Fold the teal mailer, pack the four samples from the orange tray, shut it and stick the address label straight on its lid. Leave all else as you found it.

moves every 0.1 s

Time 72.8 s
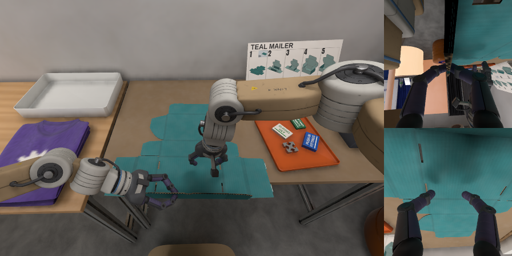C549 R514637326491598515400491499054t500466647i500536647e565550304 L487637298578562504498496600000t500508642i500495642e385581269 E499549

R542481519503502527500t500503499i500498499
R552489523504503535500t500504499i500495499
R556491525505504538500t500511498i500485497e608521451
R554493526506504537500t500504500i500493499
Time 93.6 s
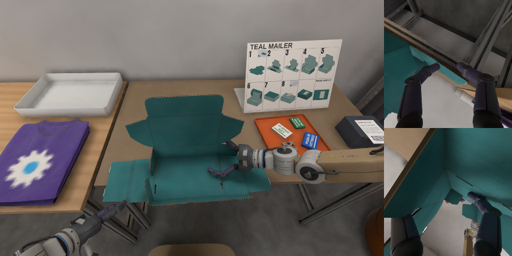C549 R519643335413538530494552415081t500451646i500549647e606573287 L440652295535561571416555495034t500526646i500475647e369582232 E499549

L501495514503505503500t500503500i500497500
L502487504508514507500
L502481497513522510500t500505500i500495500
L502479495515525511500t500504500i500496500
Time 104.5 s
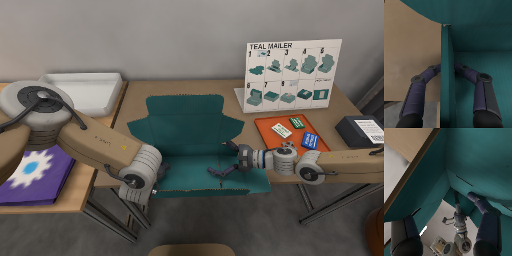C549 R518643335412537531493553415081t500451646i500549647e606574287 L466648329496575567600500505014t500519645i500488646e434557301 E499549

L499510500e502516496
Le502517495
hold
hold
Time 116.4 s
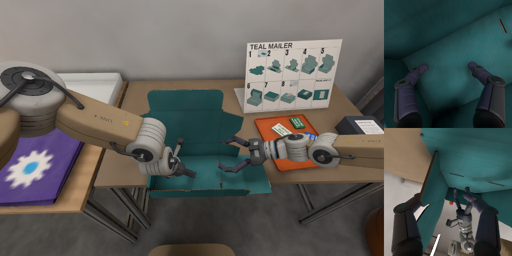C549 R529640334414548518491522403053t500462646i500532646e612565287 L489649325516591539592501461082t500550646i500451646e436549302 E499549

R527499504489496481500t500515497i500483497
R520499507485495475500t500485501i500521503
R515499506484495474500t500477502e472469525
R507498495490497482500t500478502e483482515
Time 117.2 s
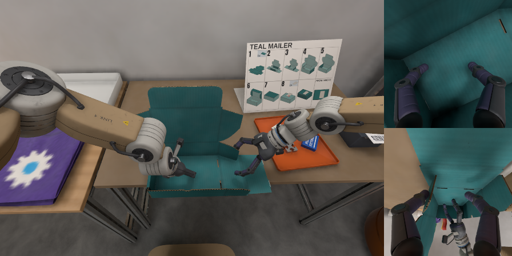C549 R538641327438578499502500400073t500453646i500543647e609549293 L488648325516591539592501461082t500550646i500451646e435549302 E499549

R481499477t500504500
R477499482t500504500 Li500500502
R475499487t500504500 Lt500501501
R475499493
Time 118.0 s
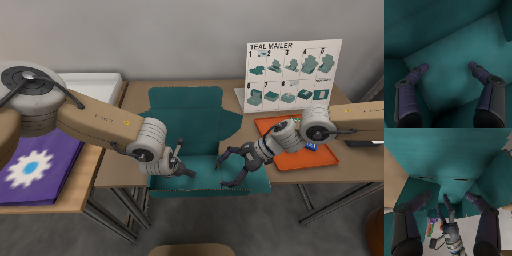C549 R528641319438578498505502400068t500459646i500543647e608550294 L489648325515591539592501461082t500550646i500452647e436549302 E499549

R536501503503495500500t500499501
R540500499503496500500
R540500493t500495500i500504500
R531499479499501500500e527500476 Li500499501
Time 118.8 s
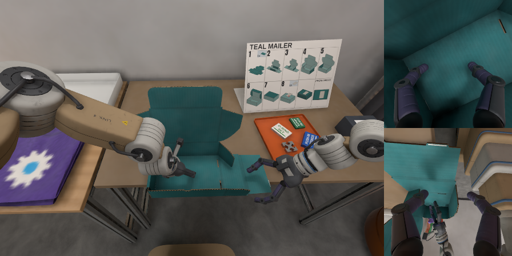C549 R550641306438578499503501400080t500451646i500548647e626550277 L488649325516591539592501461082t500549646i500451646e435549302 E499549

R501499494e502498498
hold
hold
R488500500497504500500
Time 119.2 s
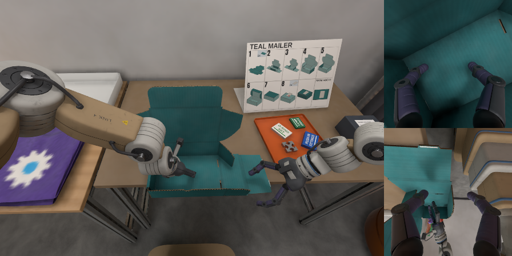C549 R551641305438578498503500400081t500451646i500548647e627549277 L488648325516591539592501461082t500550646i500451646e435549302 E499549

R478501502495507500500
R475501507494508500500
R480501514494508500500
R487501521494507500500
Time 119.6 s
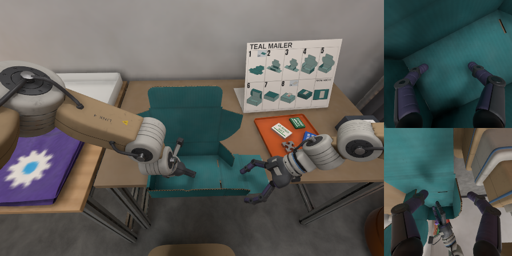C549 R542642308438578498492492401081t500451646i500548647e622552282 L488648325516591539592501461082t500550646i500451646e435549302 E499549

R494500526496506500500 Li500499502
R494500527498504500500
R491499525
R486499520502498499500
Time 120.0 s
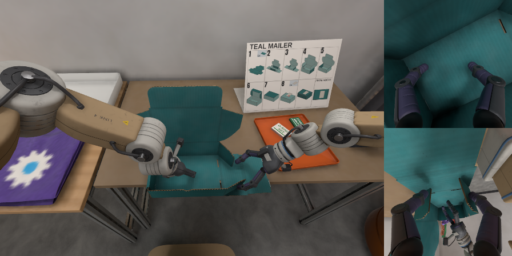C549 R540642319437578498487487402083t500451646i500551647e615553288 L488648325515591539592501461082t500549646i500451647e435549302 E499549

R481498514505494499500 Li500499501
R476498505508491500500i500497500
R473498498510489501500
R473500495507492500500i500498500e484500510
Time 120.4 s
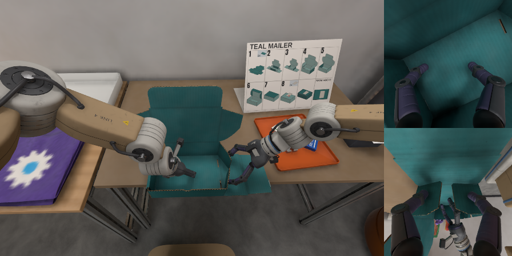C549 R531642322437578498499497400081t500451646i500549647e609554293 L488648325515591539592501461082t500550646i500451647e435549302 E499549

R474501497504496500500t500495500i500503500
R474502497t500494500i500505500
R475502496501499500500t500493500i500507500
R477501496501499500500t500491499i500510500
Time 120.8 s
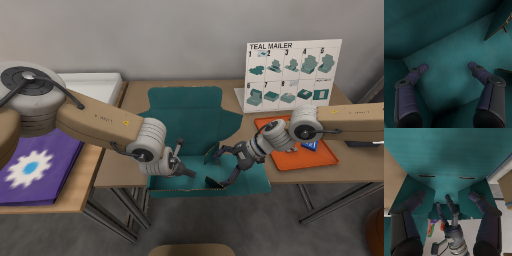C549 R521643321438578498504500400088t500446646i500551647e602555296 L488648325515591539592501461082t500550646i500451647e435549302 E499549

R480500496t500492499i500510500
R488500497501500500500t500493499i500509499
R496499499 Li500499500
R507498500t500498500
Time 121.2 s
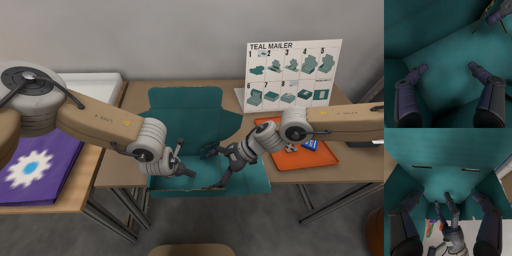C549 R516643320438578498504501400103t500438646i500558647e599556297 L489648325515591539592501461082t500550646i500451647e436549302 E499549

R516497501500501500500t500500499
R523496502499502500500i500503499
R527495502t500506501i500494501
R531493501t500513502i500483502
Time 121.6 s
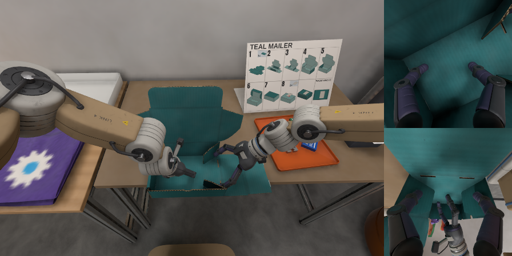C549 R523642321438578499503501400104t500440645i500560646e605554294 L489649325516591539592501461082t500550646i500451646e435549302 E499549

R533492501t500515502i500478502 Lt500499500i500499501
R534491501t500508501i500488501 Lt500499500
R531492500t500495500i500506500 Lt500500501i500499502
R518495499t500487499i500517498 Lt500500501
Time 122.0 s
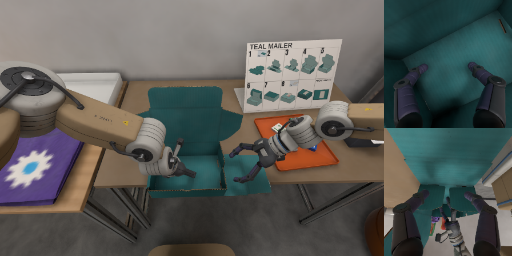C549 R538639322437578499502501400076t500451647i500544648e614551289 L488649325516591539592501461082t500549646i500450646e435549302 E499549

Rt500488499i500516498
Lt500501500
hold
hold
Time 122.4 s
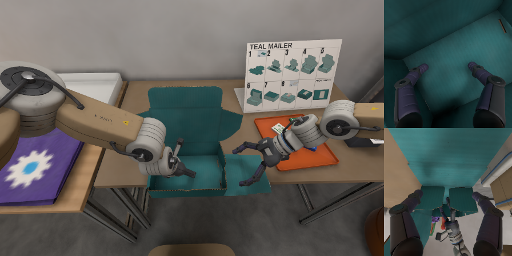C549 R540639322438578499503500400102t500440646i500559647e615550289 L488648325516591539592501461082t500550646i500451647e435549302 E499549

Ri500501500
R499499500
R498499500
hold
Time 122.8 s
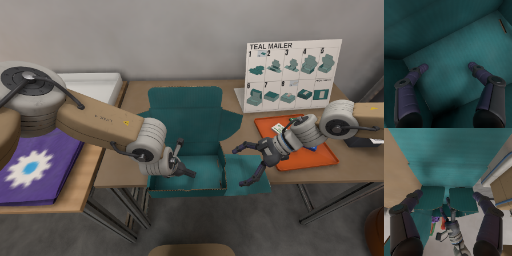C549 R540639322438578499503500400103t500439646i500560647e615551289 L488649325515591539592501461082t500550646i500451647e435549302 E499549

Li500499501
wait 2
R505500492495513504500t500505500i500495500e513504489
R510501484490526508500t500511500i500489500
R512501479489531510500t500507500i500489501
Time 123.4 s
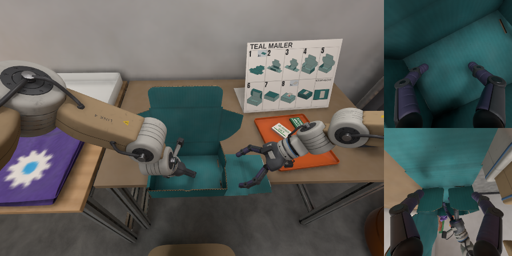C549 R542639319434575505485493401095t500444646i500556647e621552283 L489648325515591539592501461082t500550646i500451647e436549302 E499549

R511501480489531510500t500501500i500496500
R511501480489532510500t500505500i500495500
R511501480489532510500t500507500i500490500
R510501480489531510500t500509500i500489500 Lt500500501
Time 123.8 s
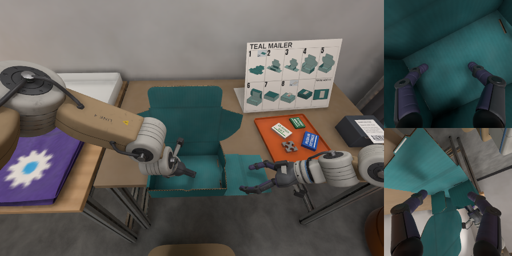C549 R547639311431568525445473421079t500451646i500547647e631557268 L488648325515591539592501461082t500549646i500451647e435549302 E499549

R510501480489530510500t500508500i500488500
R510501480489531510500t500507500i500489500
R510501480489532510500t500506500i500491500
R510501480489532510500t500508500i500489500e505506481
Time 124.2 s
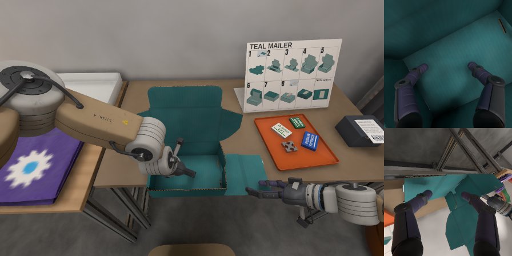C549 R551640304437564545422453458057t500460646i500534647e636560256 L488648325516591539592501461082t500549646i500451647e435549302 E499549

R509501481491530509500t500512500i500494500
R506507484494526507500t500512500i500494500
R503515487498521504500t500503499i500494499 Lt500501500
R500521493502514500500t500511497i500479494
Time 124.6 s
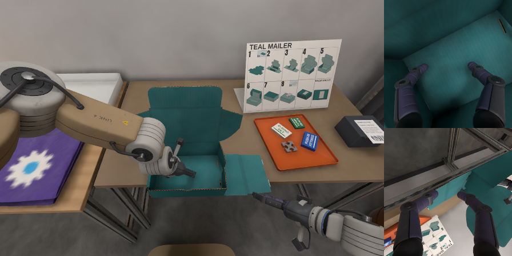C549 R555644298451563560419442494037t500472646i500526647e635567252 L488649325516591539592501461082t500549646i500451647e435549302 E499549

R498524498505508497500t500502500i500499500 Li500500501
R497517508505503497500i500504501
R496509516504501498500
R496503520
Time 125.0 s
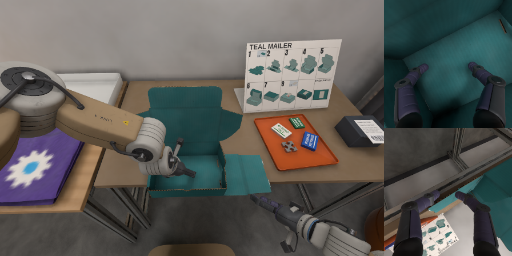C549 R555652301457561567417445497032t500474646i500523646e629577254 L488649325516591539592501461082t500550646i500451647e435549302 E499549

R496499518502499499500t500497500i500505500
R498491510506491496500e503491507
R497483500512481492500t500495500i500505500e508485502
R497478495516476490500t500496500i500504500e512480497 Lt500500501
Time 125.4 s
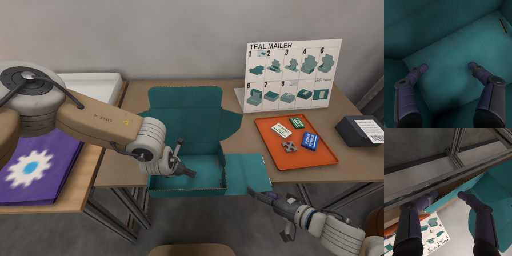C549 R554650305454559567415449486039t500472646i500527647e630574256 L488648325516591539592501461082t500550646i500451647e435549302 E499549

R497478495516476490500t500493500i500505500
R497479494517475491500t500493500i500505500
R496481494519476492500t500492499i500506500
R495484494521478492500t500492499i500506500
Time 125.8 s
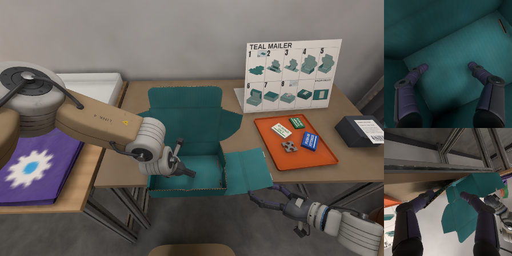C549 R552641303439550561421469446052t500464646i500533647e635567254 L488649325516591539592501461082t500550646i500451647e435549302 E499549

R493487494523480493500t500492499i500507500
R492488494524480494500t500492500i500507500
R492489493524480495500t500492500i500507500
R492489494524480495500t500492500i500507500 Lt500500499
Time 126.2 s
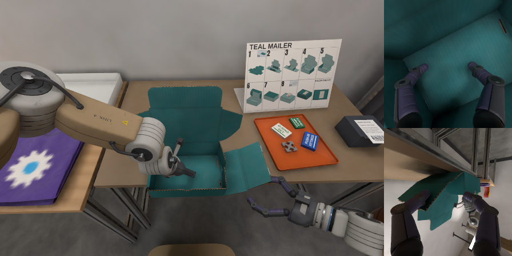C549 R549635300424536554443503418072t500453645i500541647e635566253 L488649325516591539592501461082t500550646i500451647e435549302 E499549

R491490495524482495500
R493493497515489497500
Rt500500501
R499499499501499500500t500502500 Lt500500501i500500501
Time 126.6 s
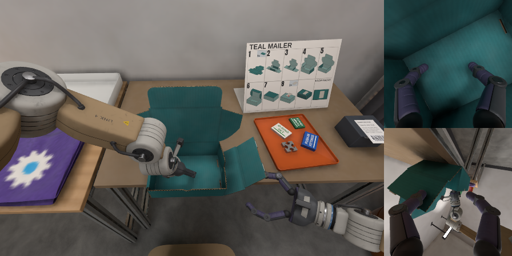C549 R546632299417528548458524413082t500447645i500546647e634566254 L488649325515591539592501461083t500550645i500451646e435549302 E499549

Rt500504500
Rt500504500 Lt500499501
R497498499502499500500t500501500i500504500
R491497499511494498500t500500501
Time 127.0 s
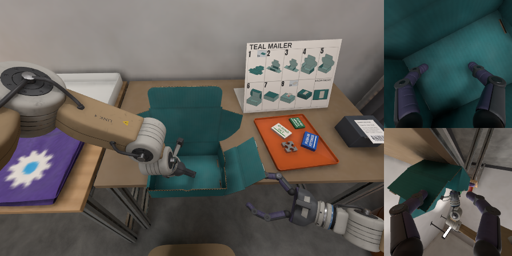C549 R546632299417528548458526413080t500449646i500546647e634566254 L488649325516591539592501461082t500550646i500451646e435549302 E499549

R485497500521489497500t500497501i500506500
R480496500526486496500t500497501
R475495500525486494500t500497500
R469493500515490491500 Lt500499501
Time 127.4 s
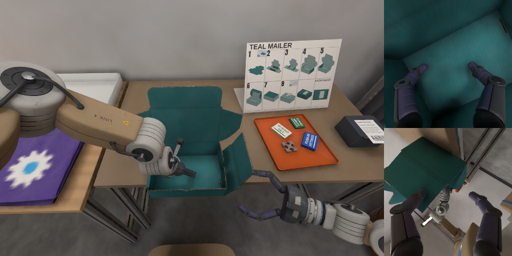C549 R539631299410518540476556420090t500445646i500552647e631571259 L488649325516591539592501461082t500550646i500451646e435549302 E499549

R465493500505493488500i500501500
R468493507501496489500t500501500e492493522
R476496515500497491500t500502500
R483498523499499492500
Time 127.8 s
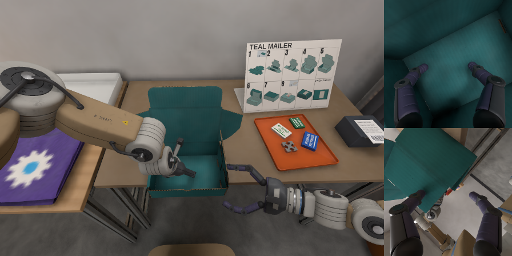C549 R526629302411529534490562422090t500445646i500552647e627569268 L488649325516591539592501461082t500550646i500451646e435549302 E499549

R488500525498501491500
R486500518497504483500t500501500
R484501508496505474500t500501500
R484501503494504470500e475475540
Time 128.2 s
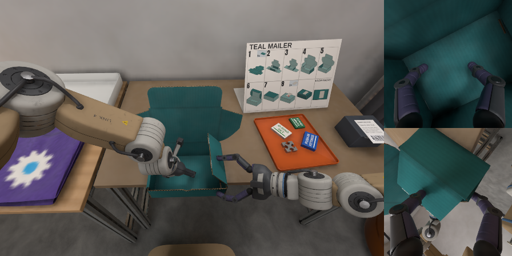C549 R521630309421550536501560420091t500446646i500554646e623565276 L488649325516591539592501461082t500549646i500450646e435549302 E499549

R484502502491501470500e459464553 Lt500500501i500501501
R486504504487498470500i500498500
R490506506485497471500
R494508506483498470500
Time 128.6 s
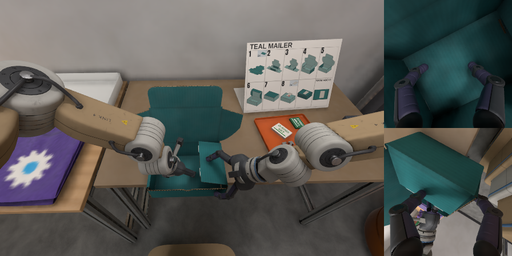C549 R516633310447581525523542412091t500447646i500554646e603549297 L488648325516591539592500461082t500550647i500451646e435549302 E499549

R498511505485499470500t500498500i500501500
R504507502494493472500t500497501 Lt500499500
R510503499501485474500i500501501
R513501497506479477500t500498501
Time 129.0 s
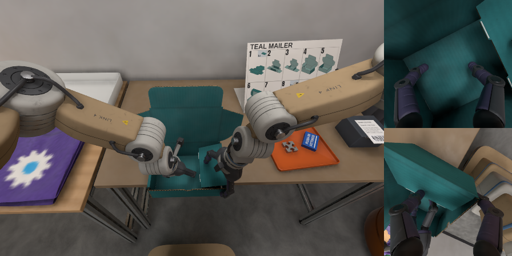C549 R519636311480597513544521413097t500443646i500557646e578538305 L489648325516591539592500461082t500550646i500451646e436549302 E499549

R513500498508476480500t500503500e460483500 Lt500499500
R511499499508474484500t500516500i500481500e471487499
R509499501508473487500t500524500i500471499e479490498 Lt500499500
R507499503508473489500t500529498i500462495e484494498
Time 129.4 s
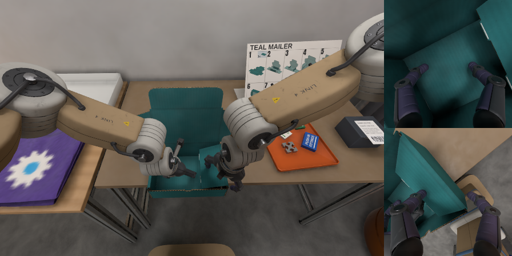C549 R524636312497598522577516438075t500451646i500543647e565533305 L489649325516591539592501461082t500550646i500451646e436549302 E499549

R505499504508475491500t500528496i500467493e487496498
R502498505508478492500t500523495i500477493 Lt500498500
R499498506507480492500t500511498i500495499
R498498506506481493500t500517497i500486496 Li500500502
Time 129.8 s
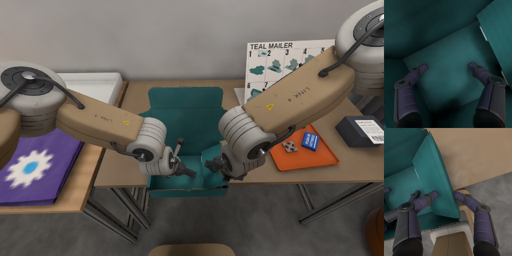C549 R525635314500595532594511468027t500474644i500518643e560530304 L489648325516591539592501461083t500550646i500451646e436549302 E499549

R497498507507481493500i500485495
R498498507507482494500i500482494e496504500 Li500500502
R497498507507482494500t500510498i500482494e499507501
R498499505504489496500i500483495e500506501
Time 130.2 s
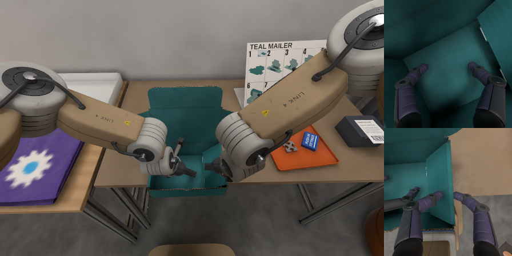C549 R524635318499591541600503496017t500483643i500517644e558531304 L489648325515591539592501462082t500549646i500451647e436549302 E499549

Rt500504500i500489497e499502500
R497499502t500501501i500494499 Li500501501
Rt500499501i500497500 Lt500499501
Rt500497501i500499500
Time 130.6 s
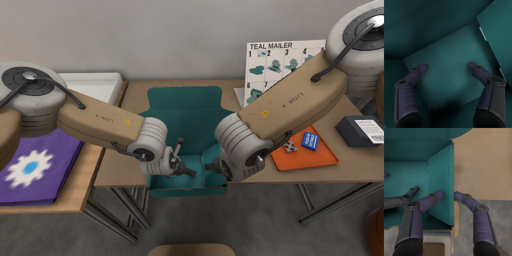C549 R524634318499591542600501500018t500483644i500518645e557531304 L489648326515591539592501462082t500549646i500450647e436549302 E499549

Rt500497501i500499500
Rt500497501i500499500
Rt500498501i500501500
Rt500498501
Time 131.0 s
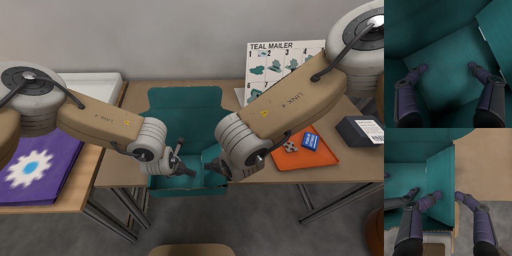C549 R524634318499591542600501500024t500480645i500520646e557531303 L489648325515591539592501462082t500549646i500450647e436549302 E499549

Ri500501500
L498507498499501500500i500502500
Rt500499500i500501500 Lt500499500
R500502500501500500500
